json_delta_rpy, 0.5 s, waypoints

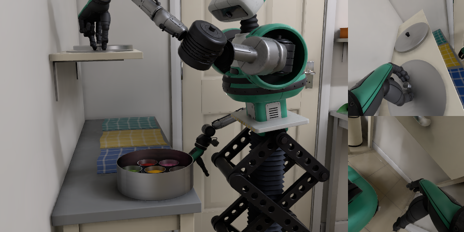R 193 -256 603, -16 -4 -99, 97 17 -17, 96, tips 15 -12 123, 21 106 124, 4 106 125, -13 107 122, -28 104 102. L 557 122 1198, 0 1 -100, -42 91 1, 35, tips 15 -22 124, 23 -72 126, 6 -72 125, -10 -40 66, -21 -39 60. Base. Camera 506 1237 1211, -14 -97 -21, -99 15 -2

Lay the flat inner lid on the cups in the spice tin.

{"right": {"position": {"x": 0.1, "y": 0.0, "z": 0.2}, "thumb": {"thumb_x": -0.1, "thumb_y": 0.0, "thumb_z": 0.0}}, "left": {"position": {"x": 0.0, "y": 0.1, "z": 1.6}, "rotation": {"roll": 0.1, "pitch": 0.0, "yaw": 0.0}, "grip": 0.36, "thumb": {"thumb_x": 0.2, "thumb_y": -0.2, "thumb_z": 0.0}, "index": {"index_x": -0.1, "index_y": -0.2, "index_z": 0.1}, "middle": {"middle_x": 0.0, "middle_y": 0.1, "middle_z": 0.0}, "ring": {"ring_x": 0.0, "ring_y": 0.0, "ring_z": 0.1}, "little": {"little_x": 0.6, "little_y": 0.0, "little_z": -0.5}}, "base": {"forward": -0.1, "left": 0.2, "turn_left": 0.0}}
